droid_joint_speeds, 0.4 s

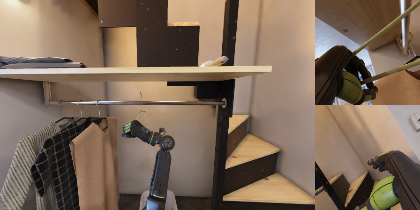R joints 95 87 -56 133 -123 30 -60, 416 -214 1394, 50 86 -8, 80 -43 42, 96, tips 15 -12 123, 21 106 124, 4 106 125, -13 107 122, -28 104 102. L joints 47 17 17 96 62 84 -136, 307 567 1273, -57 77 -29, 32 -12 -94, 0, tips 15 -27 124, 20 -33 107, 5 -36 69, -7 -26 70, -18 -28 69. Torso joints 437. Camera 84 68 1468, 67 73 -12, 74 -67 0

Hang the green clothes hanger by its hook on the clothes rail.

[0.00, 0.00, 0.00, -0.01, 0.01, 0.00, -0.01, 0.00, 0.000, 0.000, 0.000, 0.000, 0.000, 0.000, 0.000, 0.000, 0.000, 0.000, 0.000, 0.000, 0.000, 0.000, 0.000, -0.14, -0.06, 0.00, 0.18, -0.02, 0.01, -0.04, 1.00, 0.000, 0.000, 0.000, 0.000, 0.000, 0.000, 0.000, 0.000, 0.000, 0.000, 0.000, 0.000, 0.000, 0.000, 0.000, -0.002]
